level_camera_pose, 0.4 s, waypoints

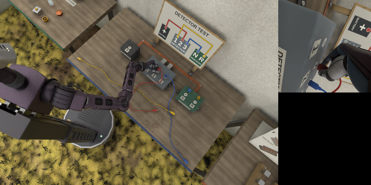R 139 1105 474, 82 44 -37, 37 8 92, 3, tips 10 29 104, 13 50 106, 5 38 53, -9 36 47, -18 35 43. Base. Camera 1204, 1 96 27, 100 -1 0
R535776369582544463537508592003t500500500i500500500m500500500r500500500l500500500 B500500500

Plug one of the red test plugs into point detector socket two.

R535773368567566466538509592012t501493500i500508500m500499503r500498502l501499501 B500501500
